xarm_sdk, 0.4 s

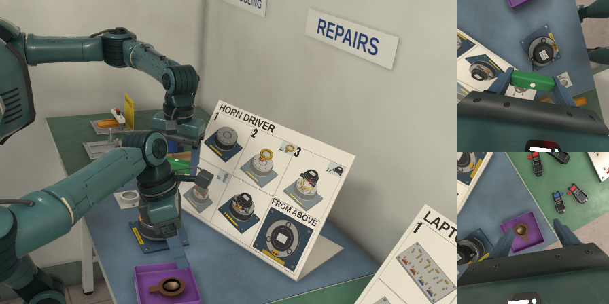R 442 -335 148, 33 -9 -94, -15 -99 4, 80. L 470 -70 179, 0 0 -100, -85 53 0, 75. Base. Camera 293 -1089 707, 25 87 -42, 97 -24 9
right.set_servo_cartesian([442.1, -334.9, 147.7, 177.3, -20.0, -7.6])
right.set_gripper_position(619)
left.set_servo_cartesian([469.8, -69.5, 178.7, 179.8, 0.1, -122.2])
left.set_gripper_position(583)
base.move(0.0, 0.0, 0.0)

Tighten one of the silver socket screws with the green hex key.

right.set_servo_cartesian([442.0, -334.8, 147.3, 177.3, -20.0, -7.6])
left.set_servo_cartesian([469.9, -69.5, 174.3, 179.8, 0.0, -121.2])
left.set_gripper_position(507)
base.move(-0.1, -0.1, 0.0)
